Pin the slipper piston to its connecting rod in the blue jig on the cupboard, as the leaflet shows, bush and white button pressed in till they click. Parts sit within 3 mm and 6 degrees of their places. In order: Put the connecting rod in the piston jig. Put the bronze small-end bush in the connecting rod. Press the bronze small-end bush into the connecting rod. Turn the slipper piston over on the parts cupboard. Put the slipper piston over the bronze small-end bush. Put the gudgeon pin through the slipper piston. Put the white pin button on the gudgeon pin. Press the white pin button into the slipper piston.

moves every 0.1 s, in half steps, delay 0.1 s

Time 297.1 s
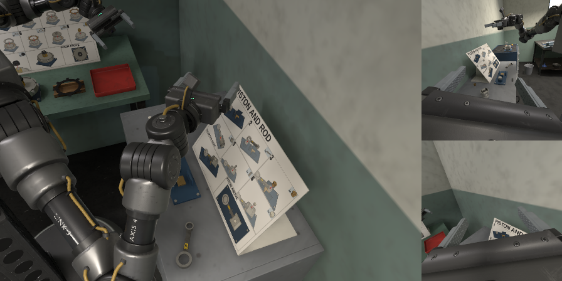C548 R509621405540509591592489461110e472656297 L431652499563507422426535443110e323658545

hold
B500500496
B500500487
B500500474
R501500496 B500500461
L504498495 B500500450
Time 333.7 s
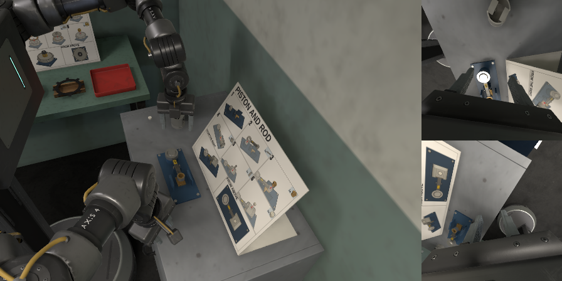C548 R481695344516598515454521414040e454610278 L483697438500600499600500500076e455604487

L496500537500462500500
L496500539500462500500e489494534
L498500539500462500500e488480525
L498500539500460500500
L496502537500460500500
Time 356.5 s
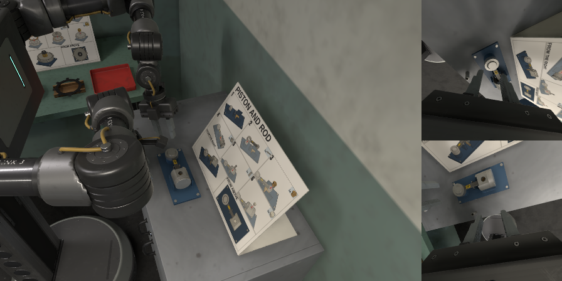C548 R465694393520596519533512406040e471606327 L474699431521594474592472473038e449618507

R476530572497464491500 L476500555518534491500
R476540568495464490500 L474504559518534491500
R482546555495466490500 L473506556518534491500
R486550544496470492500 L473506556518532491500
R492544525497478495500 L476508555519532494500
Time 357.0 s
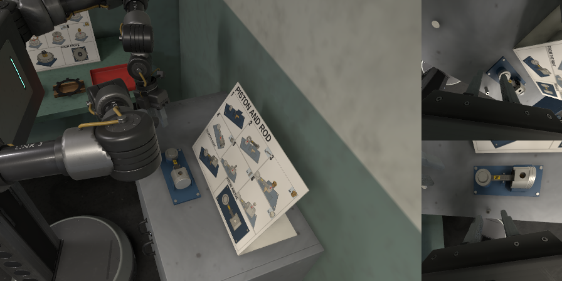C548 R459703410522595521561503421040e471613347 L467700445522596482577471443038e444616515

R495534509499484496500 L478508554519534494500
R497520501 L480510555519534494500
R498510499 L481514557519534494500e478496529
R499504502 L488518557518532495500
L490520556520532496500
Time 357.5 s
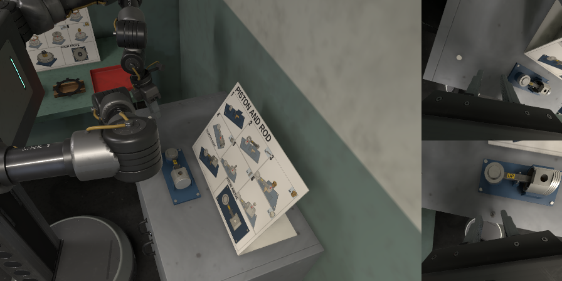C548 R457710413522595522571500429040e471620350 L462702459524597491555478419038e438615523

R500502500 L489524553520534498500
L483526551520534498500
L473532544518532497500
L465536535518530497500
L470534522515524499500
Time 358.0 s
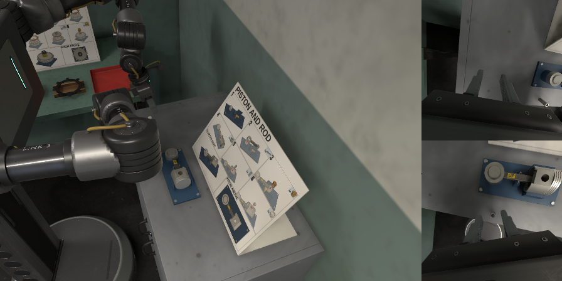C548 R457711413522595522570500429040e471620350 L458709473525597499528492404038e433619529

L482528511511518499500
L491520503
L498510499
L500506500
hold
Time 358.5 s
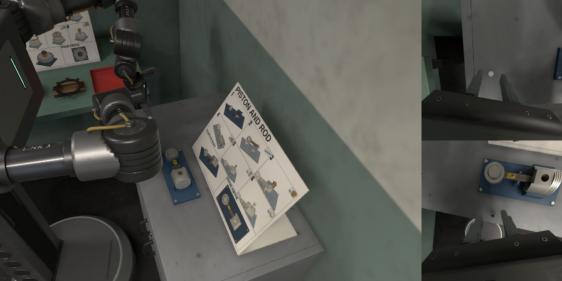C548 R457711413522595522570500429040e471620350 L453715476526596504515500401038e433623529

hold
hold
R501510498e501498504
R501520498e501508503
R500526500e502520501
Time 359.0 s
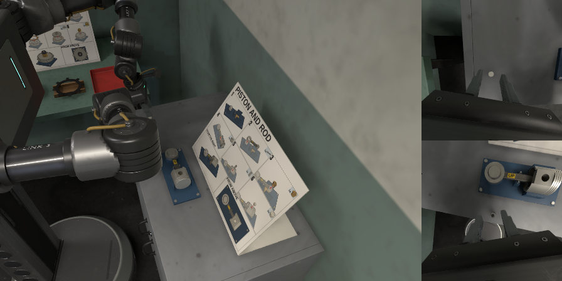C548 R457711413522595522570500429040e471620351 L453716476526596503515499401038e433624529

R498526499500500500490
R499524497
R501520498
R500514500
R500506500
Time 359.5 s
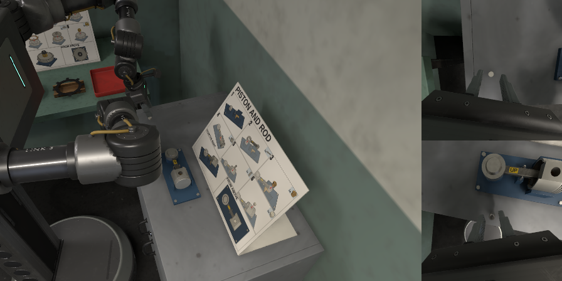C548 R457718413522595522570500429030e471625351 L453716476526596503515499401038e433624529

hold
hold
R498500499500500500470
hold
hold
hold
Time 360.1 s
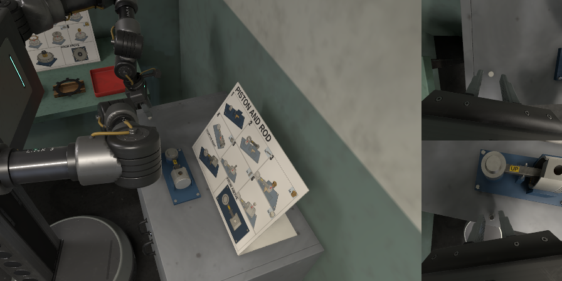C548 R457718413522595522570500429026e471626351 L453716476526596503515499401038e433624529

hold
hold
R500498500
R500490500
R500480500
R501474498
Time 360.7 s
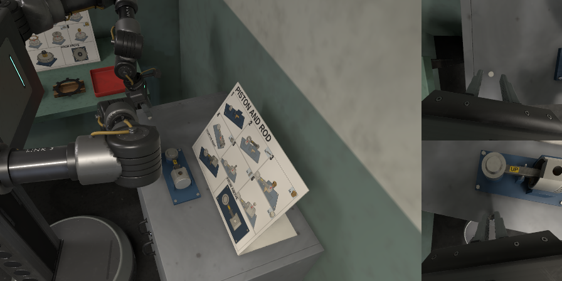C548 R457717413522595522570500429013e471626351 L453716476526596503515500401038e433624529

R500472500
R500474500
R500478500
R500488500
hold
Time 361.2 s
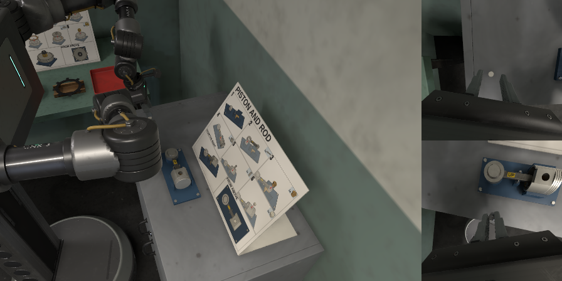C548 R457711413522595522570500429013e471620350 L453716476526596503515499401038e433624529

hold
hold
R503484499500502500500
R508468496500504500500
R520452492500508500500
R534448486500512500500
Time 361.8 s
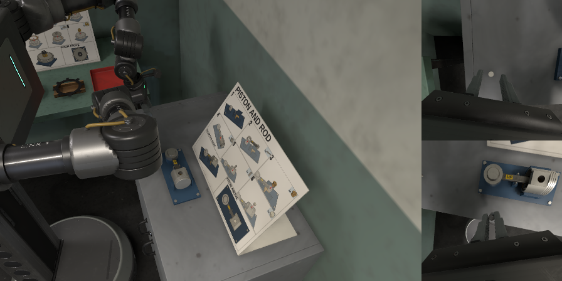C548 R458708413522595522569500428013e471617350 L453716476526596503515499401038e433624529

R560450477498514499500
R581460470500516500500
R593474465500516500500
R593488465500516500500
R579504469500514500500e501502465
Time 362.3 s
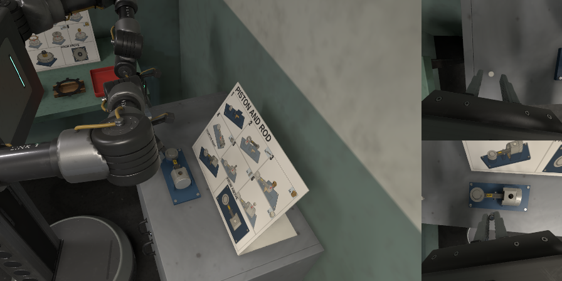C548 R474697407525595519560500420013e472609340 L453716476526596503515499401038e433624529

R562516476500512500500e501508477
R538520487501508498500
R519522494
R507518498
R501512498
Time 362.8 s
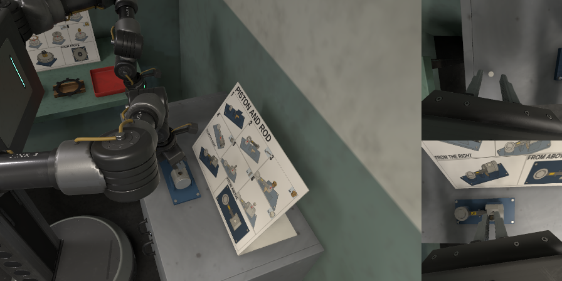C548 R488701402526595517553500415013e472612335 L453716476526596503515499401038e433624529

R498506499
hold
R500502500
R500502500
hold
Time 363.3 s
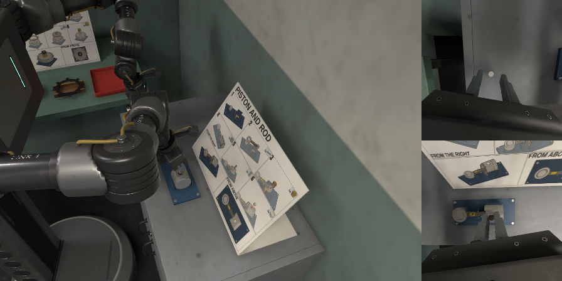C548 R488702402527595517553500415013e472613335 L453716476526596503515499401038e433624529

hold
R498500499
R496502499499502502500
R496504499
R498506499500500500500
R500506500
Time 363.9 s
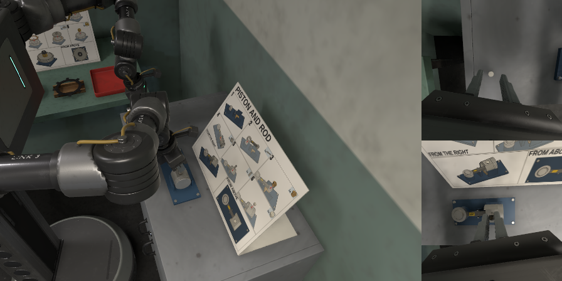C548 R488703402526595516552500415013e472614335 L453716476526596503515499401038e433624529

R500508500
R500508500
R500510500
R500512500
R500514500
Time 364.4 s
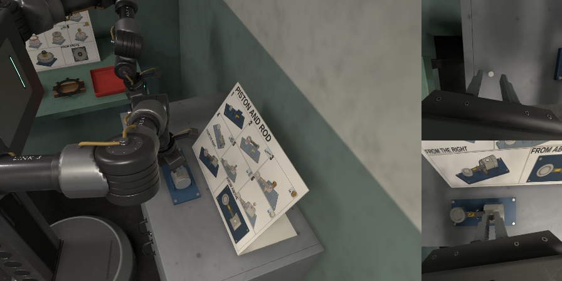C548 R488705402526595516553500415013e472615335 L453716476526596503515499401038e433624529

R500514500
R500512500
R500508500
R500504500
hold
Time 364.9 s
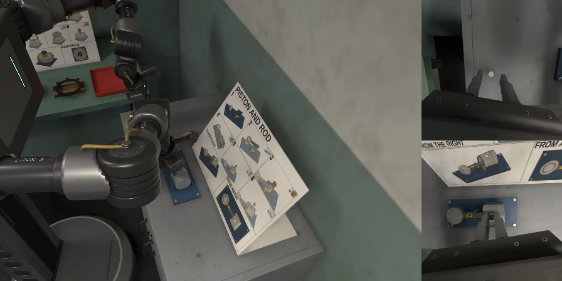C548 R488708402526595516553500415013e472618335 L453716476526596503515499401038e433624529

hold
hold
R500500500500500500525
hold
hold
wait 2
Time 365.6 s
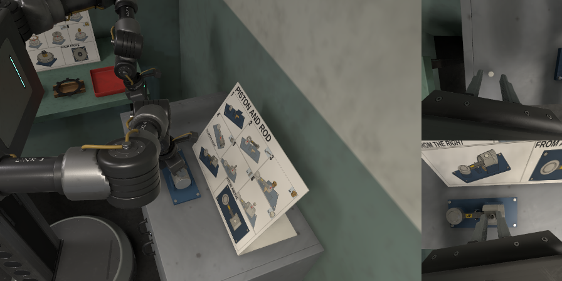C548 R488709402526595516553500415027e472618335 L453716476526596503515500401038e433624529

hold
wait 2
R499486497500502500500 L500510500
R499470496500504500500 L500520500
R500454487500508500500 L500526500
R498444474500512500503 L500526500500500500492
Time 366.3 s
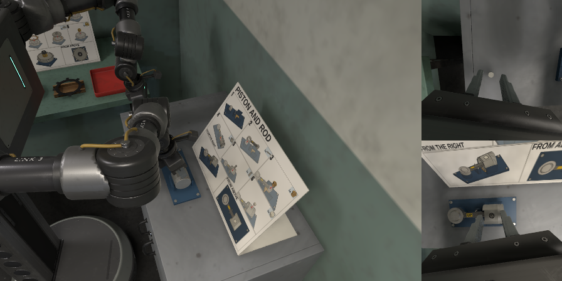C548 R488706402526595516552500414038e472616335 L453717476526596504515500401038e433625529

R495440452501514498500 L503524499
R493444430499516497500 L501520498
R492452413499520497500 L501512498
R491462405501520498500e482462425 L501506498501500498470
R491476398501520498500e477460421
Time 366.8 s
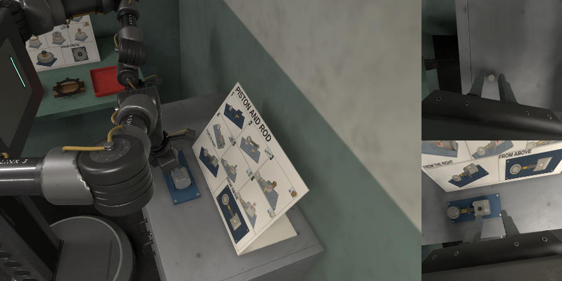C548 R487692389530595512540499408041e471606324 L454723476526597504515500401030e433630529

R490484396501520498500e472460424 L498500499500500500500
R490492396501520498500e470474417
R490498396501520498500e468490416
R490506402501520498500
R492512409501518496500 L500498500
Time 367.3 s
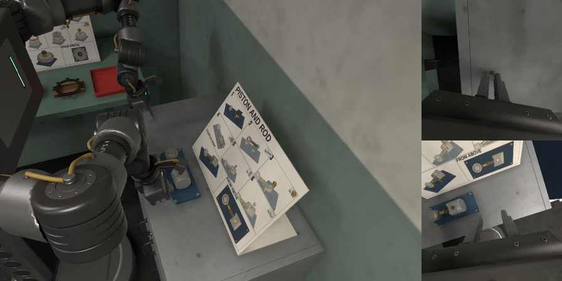C548 R484688363534594508523500403041e464598302 L454723476526596504515500401012e433630528

R494518422499514496500 L500490500
R495522439499512497500 L500480500
R496524461500510500500 L500474500
R497522478500508500500 L501472503
R499514491 L500476500
